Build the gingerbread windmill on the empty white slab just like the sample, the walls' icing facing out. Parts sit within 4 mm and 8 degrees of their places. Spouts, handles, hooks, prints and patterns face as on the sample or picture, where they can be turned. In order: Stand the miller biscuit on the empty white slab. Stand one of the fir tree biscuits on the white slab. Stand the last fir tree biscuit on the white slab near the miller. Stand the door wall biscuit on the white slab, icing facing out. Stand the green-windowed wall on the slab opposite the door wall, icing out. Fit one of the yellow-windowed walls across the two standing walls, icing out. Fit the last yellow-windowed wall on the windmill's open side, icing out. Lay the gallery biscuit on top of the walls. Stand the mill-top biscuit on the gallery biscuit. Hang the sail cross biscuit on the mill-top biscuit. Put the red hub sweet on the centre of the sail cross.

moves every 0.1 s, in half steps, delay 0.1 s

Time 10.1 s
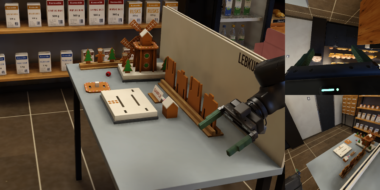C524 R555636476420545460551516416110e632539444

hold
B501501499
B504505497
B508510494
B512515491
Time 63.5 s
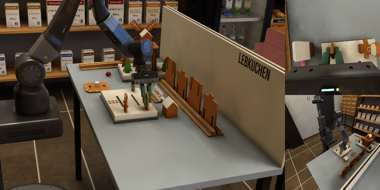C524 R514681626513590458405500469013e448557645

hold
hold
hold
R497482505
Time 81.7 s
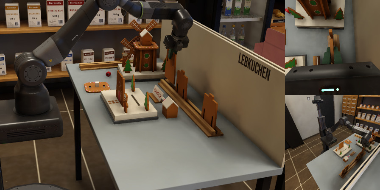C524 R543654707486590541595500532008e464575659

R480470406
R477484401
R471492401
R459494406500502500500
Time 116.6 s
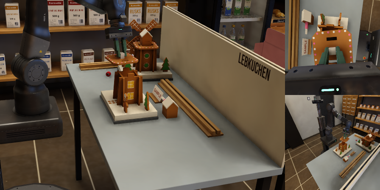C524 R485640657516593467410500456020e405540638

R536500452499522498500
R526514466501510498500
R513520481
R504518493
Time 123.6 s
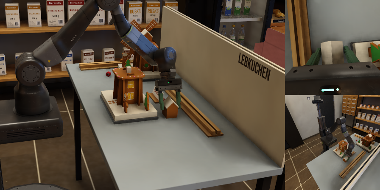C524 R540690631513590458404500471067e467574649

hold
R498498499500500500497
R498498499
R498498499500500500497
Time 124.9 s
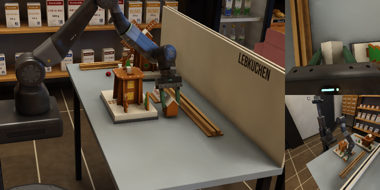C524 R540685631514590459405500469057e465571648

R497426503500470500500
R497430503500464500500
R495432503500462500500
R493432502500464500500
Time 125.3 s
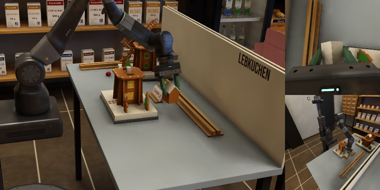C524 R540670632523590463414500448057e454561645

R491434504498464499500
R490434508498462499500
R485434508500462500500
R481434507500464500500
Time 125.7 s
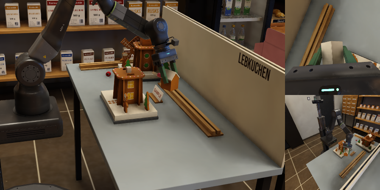C524 R539655633532590470433500426057e443553641

R477436508500464500500
R472440511500462500500
R463444513500462500500
R457448515500464500500
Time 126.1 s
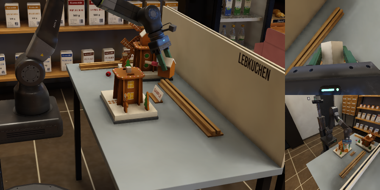C524 R534642635540590481457500410057e430546637

R450458518500464500500
R445468518499462502500
R439480519499462502500
R436490522500462500500
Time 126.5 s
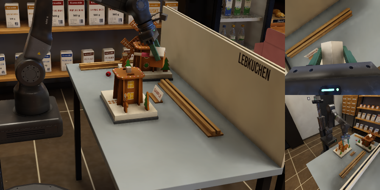C524 R522632640543590494488500401057e412541632

R434494522500462500500
R432496521500464500500
R432498521500466500500
R432498521499468502500
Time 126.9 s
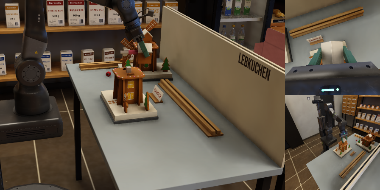C524 R509631644544590505513499401057e401539629

R437500518501476502500
R446502515502488501500
R469510508500496500500
R489516503
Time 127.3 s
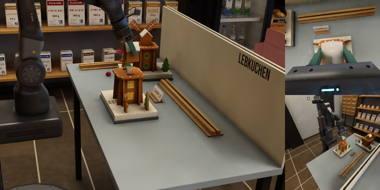C524 R496632648542590513530500405057e390538624

R500512500
hold
hold
hold
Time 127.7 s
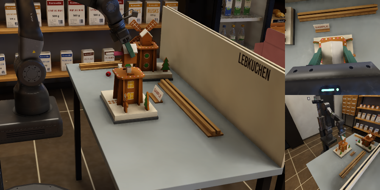C524 R494634649542590513531500405057e390538624

hold
R500500500
R501500502
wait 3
R498514499
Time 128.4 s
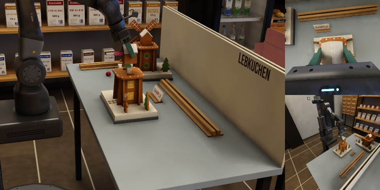C524 R495634649542590513531500405057e390538625

R498530499
R498526499
R498516499
R498510499
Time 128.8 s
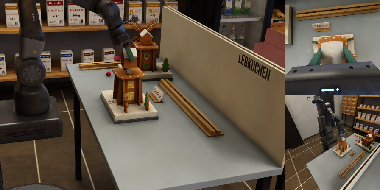C524 R494639649542590513531500405057e392538625

R500508500
R500504500
hold
hold
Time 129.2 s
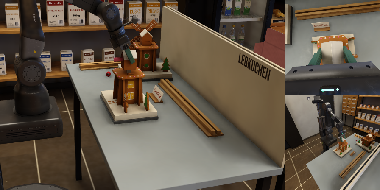C524 R494641649542590513531500405057e394538626

R498510499
R498522499
R498524499
R500518500500498500520
hold
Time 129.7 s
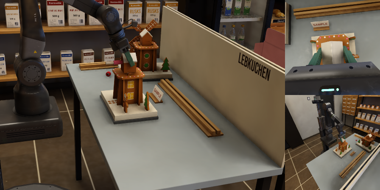C524 R494645649542590513531500405057e396538627

hold
hold
hold
hold
R496482499
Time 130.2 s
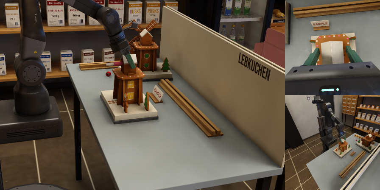C524 R494646649542590513531500405077e397538627

R492462498
R486442498
R483430508
R480428536
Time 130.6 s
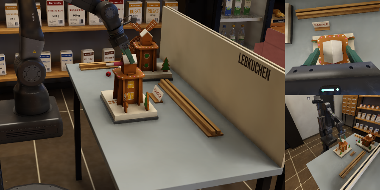C524 R493638648542590513531500405077e391538625

R478436567500500500496
R480460590
R483484601
R488502607
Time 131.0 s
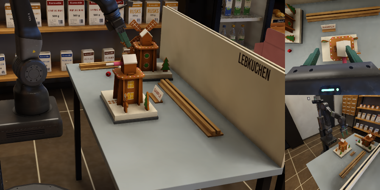C524 R488625661542590513531499405077e385538621

R489510609502500501496
R489518609502500501496
R490522607502498501496
R492526606502498501496
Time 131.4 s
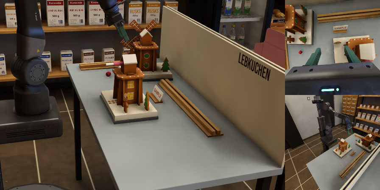C524 R486626685542590513531499405069e393538627

R492526606502500501496
R490526605500500500496
R490526605500498500496
R490526605502498501496
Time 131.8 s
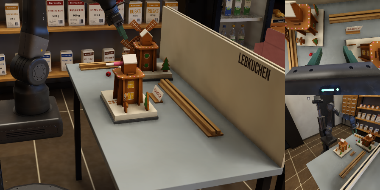C524 R484632709542590513531499405061e402540641

R491524603502500501496
R491524603502500501496
R491524603502498501496
R491524603502498501496
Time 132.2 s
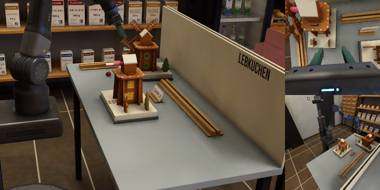C524 R482638732541590513531499405053e408545659

R491522603501500498496
R491522603501500498496
R491522601502498501496
R491522601502498501496
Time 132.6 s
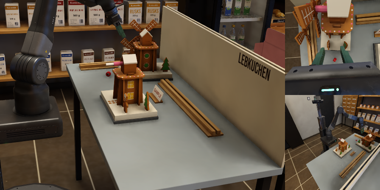C524 R480643756542590513531499405045e411554677

R491522601502500501496
R490522599502500501496
R492522593501498498496
R495520573501500498496
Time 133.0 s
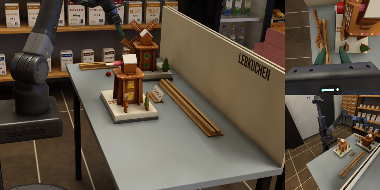C524 R479649779541590514532500405037e413566694

R499518551502500501496
R501514527502500501496
R504512507
hold
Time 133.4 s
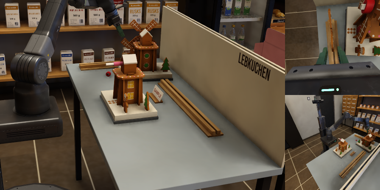C524 R478653792541590513532500405029e415577704

hold
R499498498
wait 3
R499496496
R497496495
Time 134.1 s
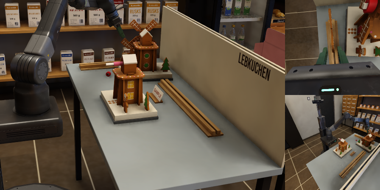C524 R479654792542590514532500405029e415577704

hold
hold
hold
R506510500500500500497
R512526501500498500496
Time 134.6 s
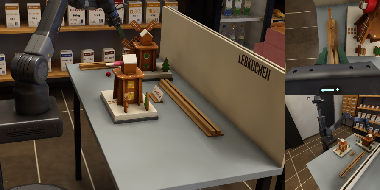C524 R479654792542590514532500405029e415577704

R518540503
R521546506501500498497
R521544506
R517538505502500501497
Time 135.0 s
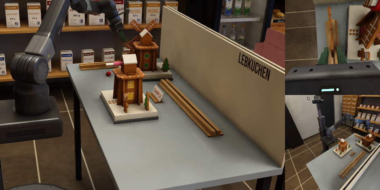C524 R483662793542590514532499405023e417582707

R512526501
R509516498500500500497
R502506499
R499502498500500500497
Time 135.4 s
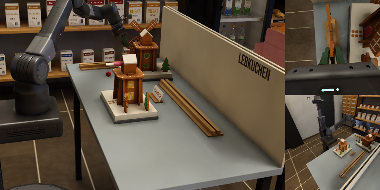C524 R486669794541590514532500405017e420586709

hold
R499496498500500500497
hold
R499498498500500500497
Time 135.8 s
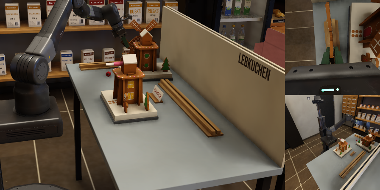C524 R486670794541590514532500405011e420586710

hold
R499498498
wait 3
R499484498
R499466496
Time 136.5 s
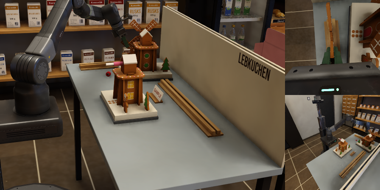C524 R486669794541590514532500405008e420586710

R496448493
R490442483501498498500
R476438460501492498500
R461442436500488500500
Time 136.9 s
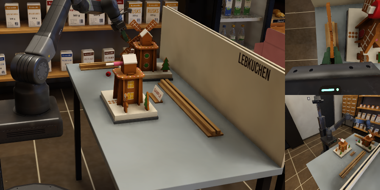C524 R484659791542590515534500406008e418581706

R451452421500482500500
R447466413500476500500
R446476409500472500500
R444482408500470500500
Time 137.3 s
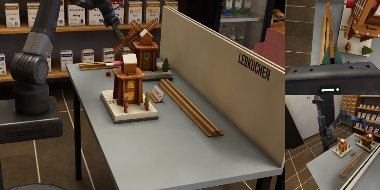C524 R472649772538590522551500414008e410558685

R442486408499470502500
R442488408499470502500
R444488406500472500500
R447490403498472499500
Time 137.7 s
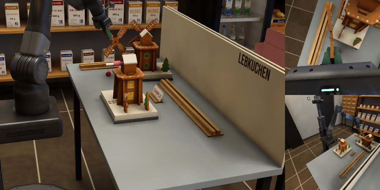C524 R461647754533590530567500426008e405549669

R452490402498470499500
R458490402499470502500
R465490399499472502500
R471492401500474500500
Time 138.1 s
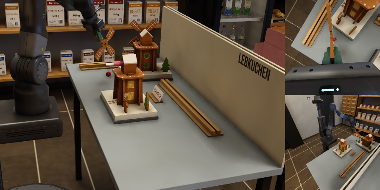C524 R450645730524590537584500445008e397540643

R477492407498474499500
R484492413498476499500
R490492421499478502500
R494492424499480502500
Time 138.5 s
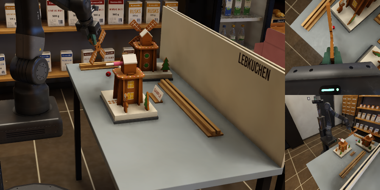C524 R446643712518590540592500460008e392538629

R499494427498480499500
R500494430498480499500
R503494435498482499500
R505494435500482500500
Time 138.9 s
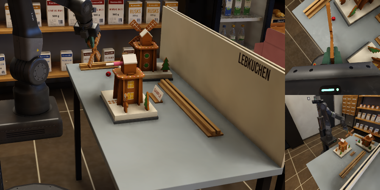C524 R445642697511590542597500474008e386539616

R507494436500482500500
R511494437498482499500
R513496437498482499500
R515496436500482500500
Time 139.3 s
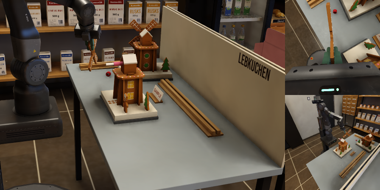C524 R447641682505590543599500488008e379540612

R518494434500482500500
R518494432498482499500
R521494431498480499500
R522496427498478499500
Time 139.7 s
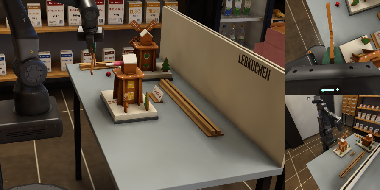C524 R450640668499590544600500502008e375540615

R523496423498478499500
R524494417498478499500
R528494410498476499500
R529494406498478499500
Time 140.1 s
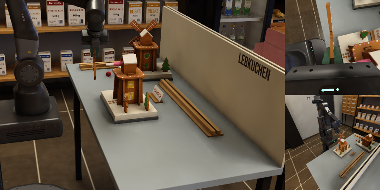C524 R455638650492590543598500519008e378539622

R528494410498484499500
R526494418498488501500
R524496440
R522500465
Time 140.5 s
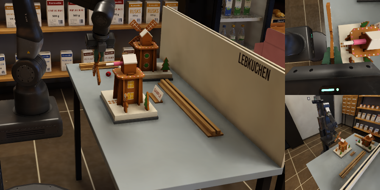C524 R461637631487590542595500530008e388538625

R518500486
R515500500
hold
R502500501
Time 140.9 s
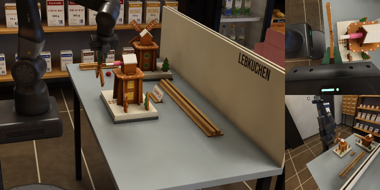C524 R465637629487590541595500530008e393538625

hold
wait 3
R499500504
hold
R499500502
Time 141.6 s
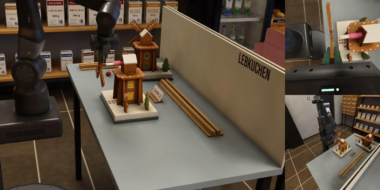C524 R465637629487590541595500530008e394538625

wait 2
R513500506502498501500
R525500509
R525500509
R517500507501500498500
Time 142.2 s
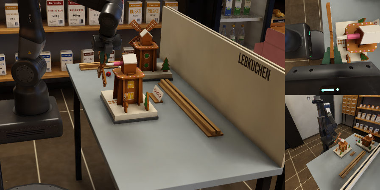C524 R468637630486590541595500531008e397538624

R510500503
R508498502
R508498502
R507500504
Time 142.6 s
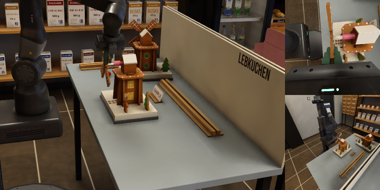C524 R471637631487590542595500531008e399539624

hold
hold
hold
R510498503
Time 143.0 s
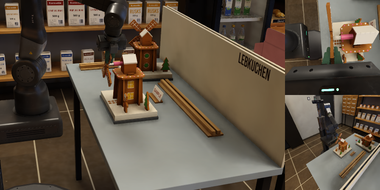C524 R472637631487590542595500531008e400539624

R519498507
R521500508
R519500507
R517500507
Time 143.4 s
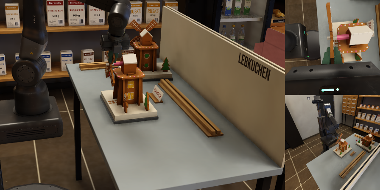C524 R476637632487590542595500531008e403539624

R513500506500500500519
hold
hold
hold
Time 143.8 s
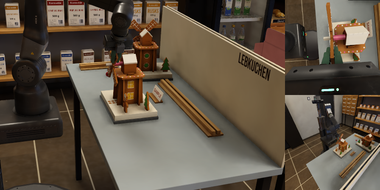C524 R478637633486590542595500531021e406539625

hold
hold
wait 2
R502482494
R504464486
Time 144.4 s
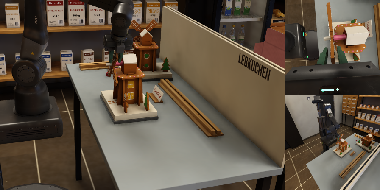C524 R478637633487590542595500531027e405539625

R503452482
R501446490
R487458532500504500500
R473478578500508500521
